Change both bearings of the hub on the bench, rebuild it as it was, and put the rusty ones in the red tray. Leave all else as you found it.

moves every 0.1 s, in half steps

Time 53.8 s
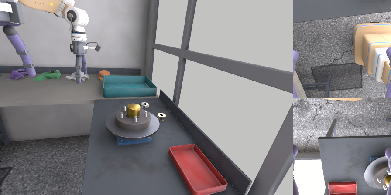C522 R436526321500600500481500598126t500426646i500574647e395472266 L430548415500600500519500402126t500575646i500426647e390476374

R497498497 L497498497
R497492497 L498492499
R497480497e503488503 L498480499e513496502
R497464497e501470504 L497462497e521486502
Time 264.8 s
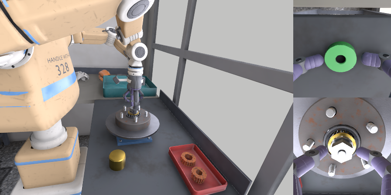C522 R491574395500600500465500594042t500470646i500529646e487479346 L484608485500600500595500531050t500533631i500467631e443506500

R499498496500376500500
R499496498502376499500
R498496499502376499500e499500502
R497498497500378500500
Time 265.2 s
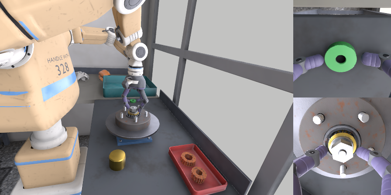C522 R491574395500600500406500534042t500470646i500529646e485476346 L484608485500600500595500531049t500533631i500467631e443506500

R499498496500376500500e501504502
R499498496500378500500e501504502
R498498499500378500500e502506501
R498498499500376500500e499500502
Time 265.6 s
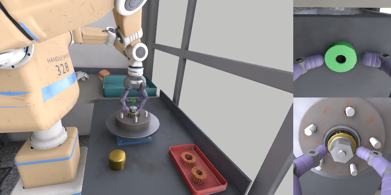C522 R491574395500600500414500449042t500470646i500529646e485476346 L484608485500600500595500531050t500533631i500467631e443506500

R498498499500378500500e499502502
R499498496500376500500e502506501
R499498496502378499500
R499496498502376499500e500500500
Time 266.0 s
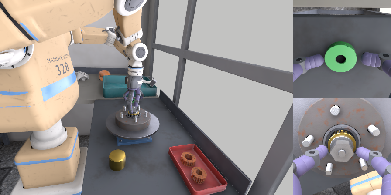C522 R491574395500600500484500401042t500470646i500529646e485476346 L484608485500600500595500531050t500533631i500467631e443506500

R498496499500378500500e502506501
R498498499500380500500e504508501
R499498496500376500500e501502502
R499498496500378500500e499500502
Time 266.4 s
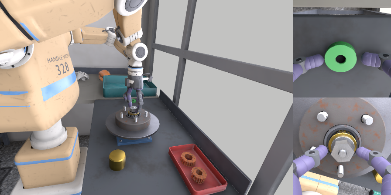C522 R491574395500600500565500424042t500470646i500529646e485476346 L484608485500600500595500531050t500533631i500467631e443506500

R497498497500386500500e501504502
R498498499500424500500
R499498496500470500500 Li500498502
hold
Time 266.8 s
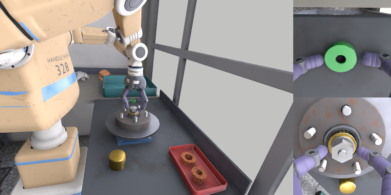C522 R491574395500600499595500469042t500470646i500529646e485476346 L484608485500600500595500531050t500533631i500467631e443506500

hold
R498498501t500504500i500495500
hold
Rt500504500
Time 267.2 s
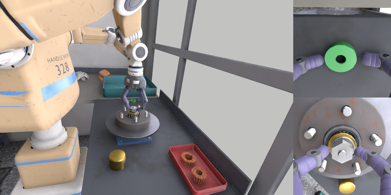C522 R491574396500600500595500469035t500474646i500525646e485476347 L484608485500600500595500531049t500533631i500467631e443506500

R499496496t500504500i500495500
Rt500504500i500495500
Rt500504500
R497498497t500504500i500495500
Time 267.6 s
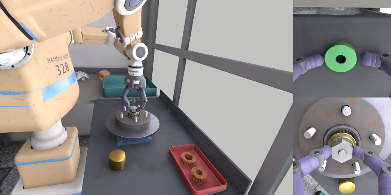C522 R491574395500600500595500469028t500477646i500522647e485476346 L484608485500600500595500531049t500533631i500467631e443506500

R497498497502508499500t500505499i500492498
R497498497502550499500t500516494i500474489
R499498496500594500500t500527487i500460477
R499498498500618500500t500529485i500457473
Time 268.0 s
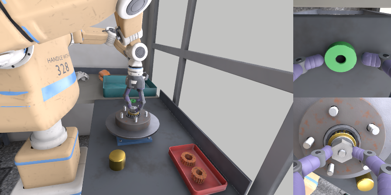C522 R491574395500600500573500432024t500479645i500519646e487478345 L484608485500600500595500531050t500533631i500467631e443506500

R498498499500624500500t500530484i500457473
R498498499500622500500t500530485i500457474
R499498496500624500500
R499498496500624500500
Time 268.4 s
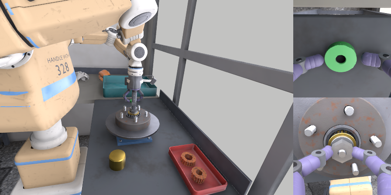C522 R491574395500600500495500400023t500480645i500519646e490483345 L484608485500600500595500530049t500533631i500467631e443506500

R499498496500624500500e506516500
R497498497500622500500e499500502
R497498497500624500500
R497498497500624500500e499502502
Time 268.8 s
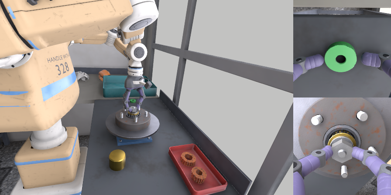C522 R491574395500600500420500439023t500480645i500519646e491485344 L484608485500600500595500531050t500533631i500467631e443506500

R499498496500622500500e499500502
R497496497500624500500e497500505
R497498497500624500500e499500502 Li500498502
R499498496500624500500e499502502
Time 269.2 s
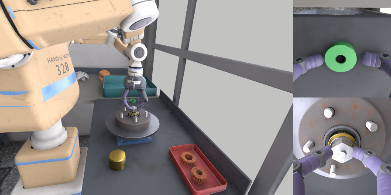C522 R491574395500600500402500522023t500480645i500520646e491485344 L484608485500600500595500531050t500533631i500467631e443506500

R497498497500622500500e499500502
R497498497500624500500e499502502
R499498496500624500500e501504502
R498496499500622500500e499500502
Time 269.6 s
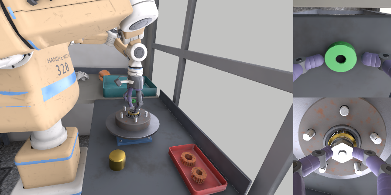C522 R491574395500600500454500589023t500480645i500520646e491485344 L484608485500600500595500531049t500533631i500467631e443506500

R498498499500622500500e499502502
R497498497500622500500e500502500
R499496496500622500500e500500500
R499498498500624500500e501504502
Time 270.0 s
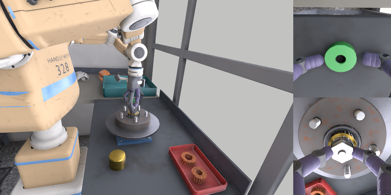C522 R491574395500600500539500592023t500480645i500520646e491485345 L484608485500600500595500531050t500533631i500467631e443506500

R497498497500616500500
R497496497500574500500
hold
R497498497500506500500
